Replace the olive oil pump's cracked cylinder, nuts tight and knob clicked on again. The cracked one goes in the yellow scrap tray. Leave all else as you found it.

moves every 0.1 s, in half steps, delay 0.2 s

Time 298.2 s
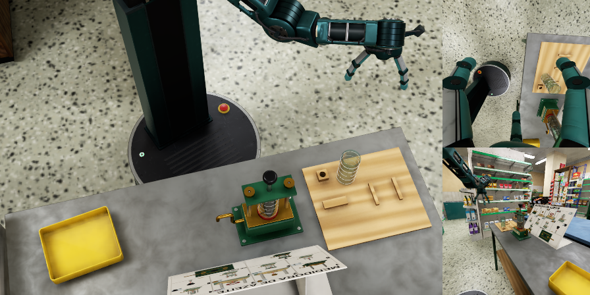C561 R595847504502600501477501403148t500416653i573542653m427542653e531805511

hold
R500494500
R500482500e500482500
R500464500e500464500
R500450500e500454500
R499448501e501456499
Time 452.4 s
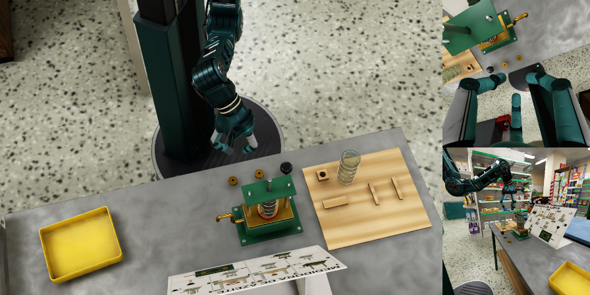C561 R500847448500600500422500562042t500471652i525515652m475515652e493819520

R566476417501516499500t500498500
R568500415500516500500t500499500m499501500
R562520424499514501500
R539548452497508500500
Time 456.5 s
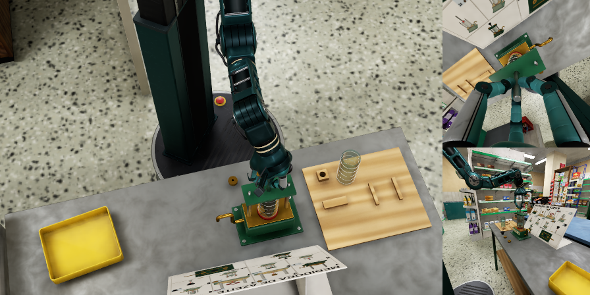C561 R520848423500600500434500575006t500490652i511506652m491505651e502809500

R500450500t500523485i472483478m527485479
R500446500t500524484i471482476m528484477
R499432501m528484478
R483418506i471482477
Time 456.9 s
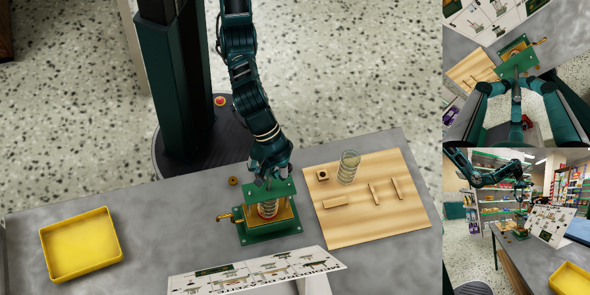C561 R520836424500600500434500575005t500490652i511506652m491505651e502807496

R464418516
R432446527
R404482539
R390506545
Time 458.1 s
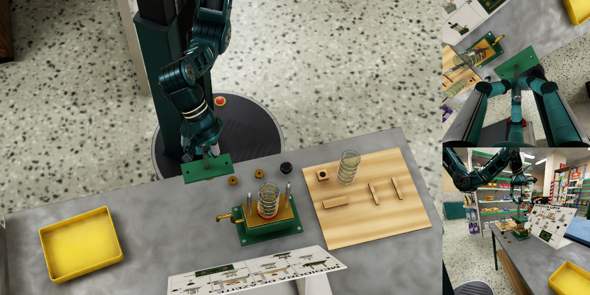C561 R479845439500600501434500575005t500490652i511506652m491505651e485814510

R501608501i471482476
R501596501i471481476
R500580500i471481476
R500558500i471481476
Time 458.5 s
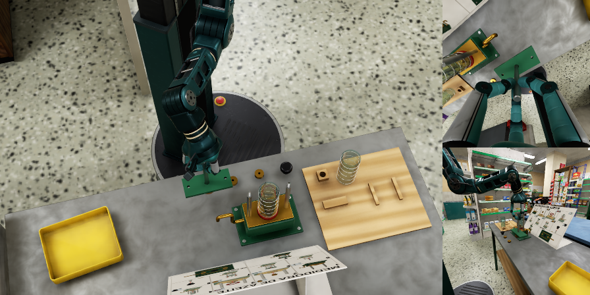C561 R479868440500600501434499575005t500490652i511506652m491505651e487817515

R500538500i471481476
R501518501i471481476
Ri471481476
Ri471481476
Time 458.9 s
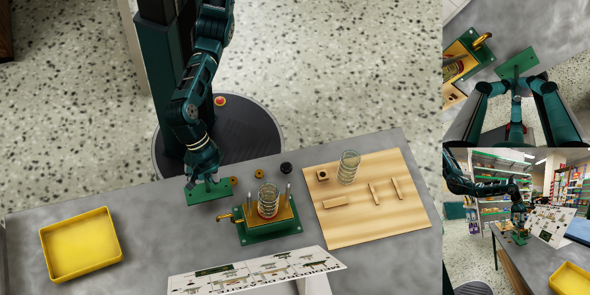C561 R479877440500600501434499575005t500490652i511506652m491505651e487817516

Ri471481476
R500500500i471481476
R500510500t501524485i471481476
R501522499t501524485i471481476
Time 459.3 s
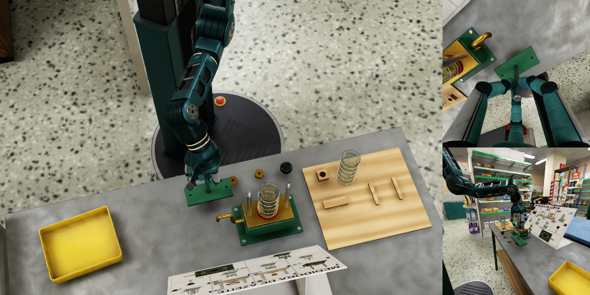C561 R479878440500600500434500575005t500490652i511506652m491505651e487817516

R501524499t501524485i471481476
R500520500t501519489i477485483m521488485
Rt500507497i492494496m508496496
Rt500499500i501500500m499500500
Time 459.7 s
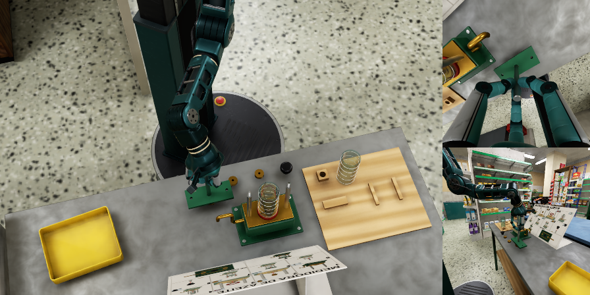C561 R479883439500600501434500575005t500490652i511506652m491505651e487817515

hold
Rt500499499i501501499m499501499
Rt500498499i501501499m499501499
Rt500494500i505503500m495503500
R500500500t500487500i510506500m489507500
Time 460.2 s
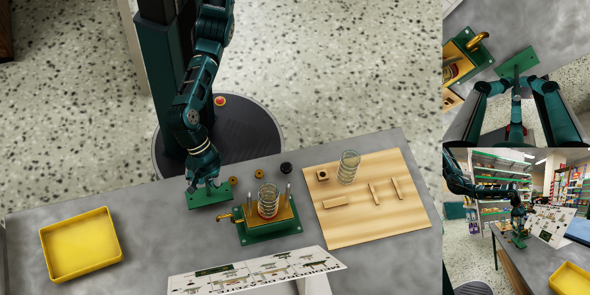C561 R479883440500600500434500575011t500487652i513507652m489506652e487817515

Rt500484500i514508500m482510500
Ri510506500m487507501
Rm493504501
hold
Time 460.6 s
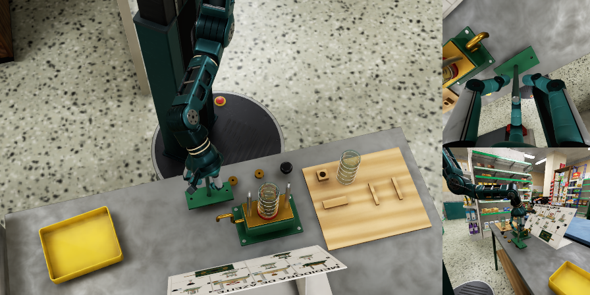C561 R479883439500600500434500575038t500473652i523513652m476514651e487817515

hold
hold
R500472500
R500440500499498501500t500499500i501500500
R506414500497494500500
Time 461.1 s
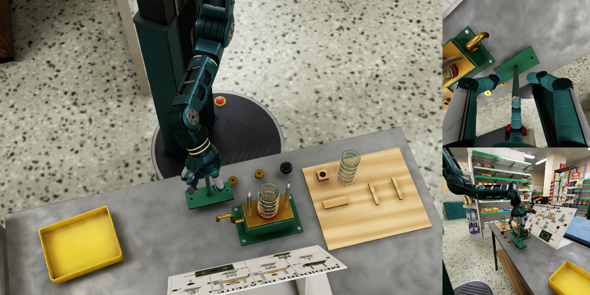C561 R479882440500600500434500575046t500469652i527515652m472516652e487817515

R513406501494488500500t500497500i502501500m499501500
R520422499490478502500
R525448499487468502500t500497500i503502500m497502500
R528470499485464502500
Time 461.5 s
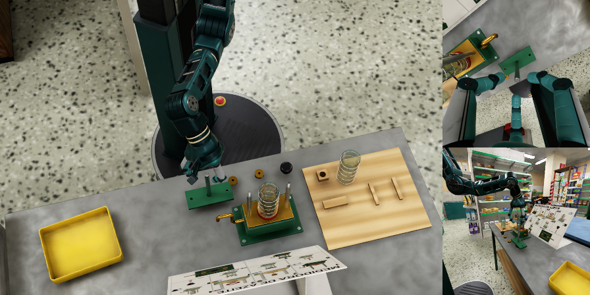C561 R481864439499600496429502571048t500468652i528516652m472516652e488817516

R527478498485464502500t500497500i503502500m497502500
R527484498485464502500
R528488499483464501500t500497500i503502500m497502500
R528490499483464501500t500497500
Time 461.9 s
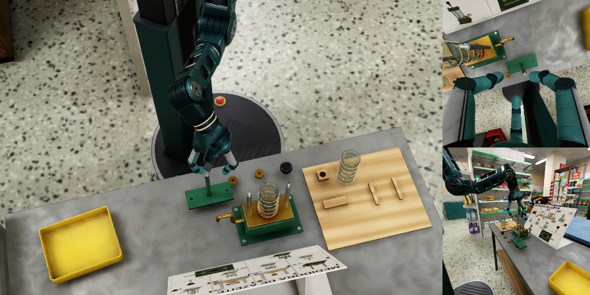C561 R487858439500599485414507550055t500464652i531518652m469518652e489818518

R527490498485464502500t500497500i503502500m497502500
R527490498485464502500
R527490498483464501500t500497500i503502500m497502500
R528490496483464501500
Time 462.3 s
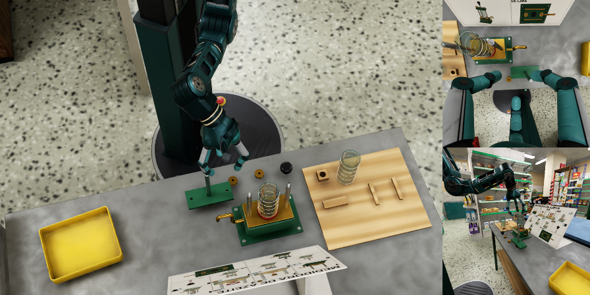C561 R493856438504596474404511524062t500461652i534520652m466520652e490818519

R527490498485466502500t500497500i502501500m498501500
R527490498485466502500t500497500i502501500m498501500
R528490499485464502500t500497500i503502500m497502500
R527490498485464502500t500497500
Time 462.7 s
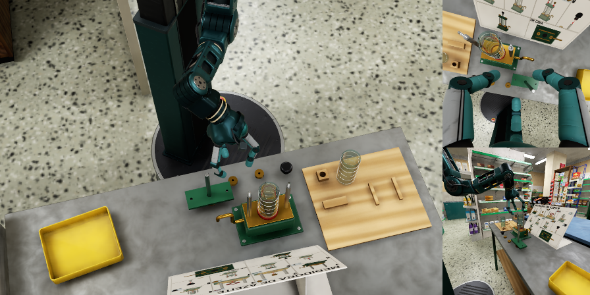C561 R498853437511593464401511497067t500458652i536521652m464521652e490819520

R528492496485464502500i503502500m497502500
R527494495483464501500t500497500
R528498493483464501500i503501500m497501500
R532504492485464502500t500497500
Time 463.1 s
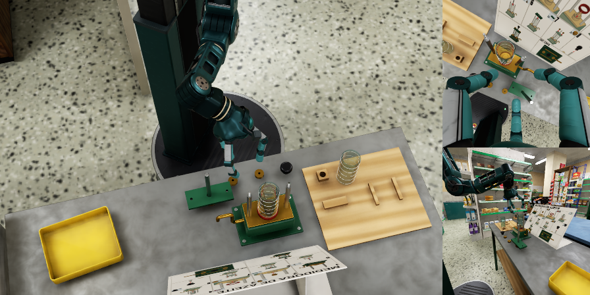C561 R505851436520588457405507470074t500455652i539523652m461523652e490818518

R535516486485466502500t500497500i503501500m498501500
R536542476487474502500m498501500
R537566466492482500500
R531576466497490500500
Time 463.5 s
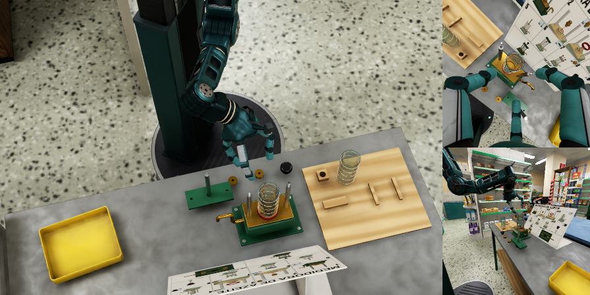C561 R512853434531583453415501447080t500451652i542524652m459524652e491817515

R523568469
R516554477
R512538481
R508526486
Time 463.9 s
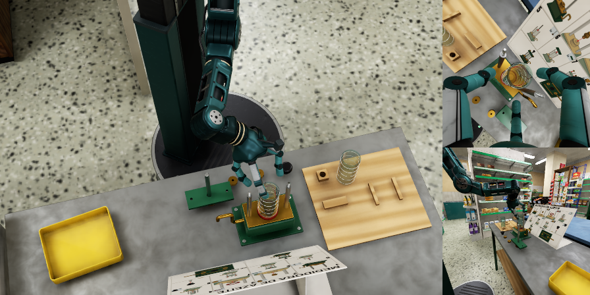C561 R518868427534582454419500442082t500451652i542524652m458524652e492814508

R507520490
R505512494
hold
R500500500
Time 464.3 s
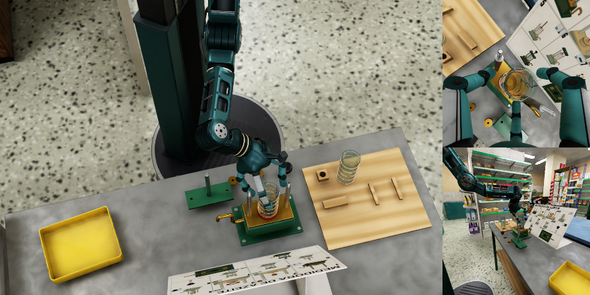C561 R520873424533582453419500442082t500451652i542524652m458524652e493812505

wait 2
R499500499
Rt500503500i498499500m502499500
Rt500505500i496498500m504498500
hold
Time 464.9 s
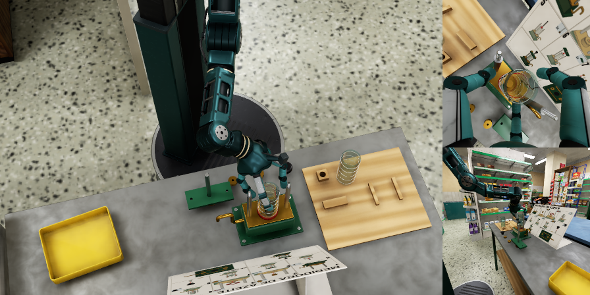C561 R520874424533582453419500442082t500451652i542524652m458524652e493812505

Rt500505500i496498500m504498500
Rt500504500i496498500m504498500
Rt500504500i496498500m504498500
Rt500504500i496498500m504498500
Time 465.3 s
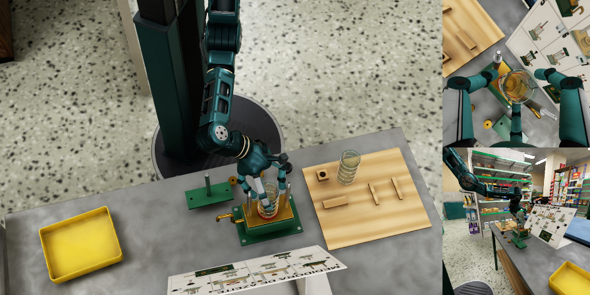C561 R520874424533582453419500442072t500457652i538522652m462522652e493812505

Rt500504500i496498500m504497500
Rt500504500i496498500m504497500
Rt500504500i496498500m504497500
Rt500504500i496498500m500500499
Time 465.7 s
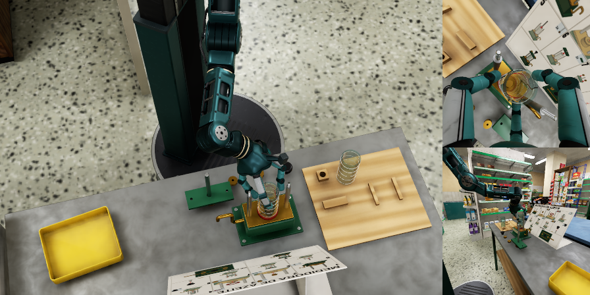C561 R520874424533582453419500442062t500461652i534520652m466520653e493812505

Rt500504500i501500500m499500500
Rt500504500
Rt500502500i496498499m505497499
Rt500505498i489494497m511494497
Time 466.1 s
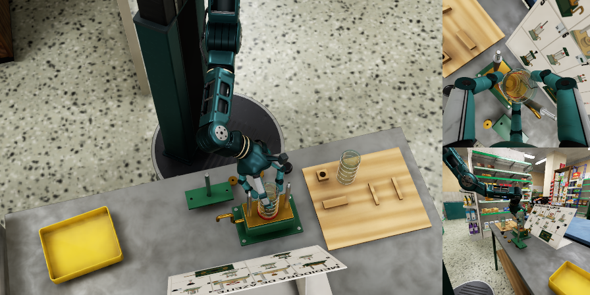C561 R520874424533582453419500442058t500465652i533519653m466520652e493812505

Rt500509497i483490495m516491495
hold
Rt500509497
Ri486492495
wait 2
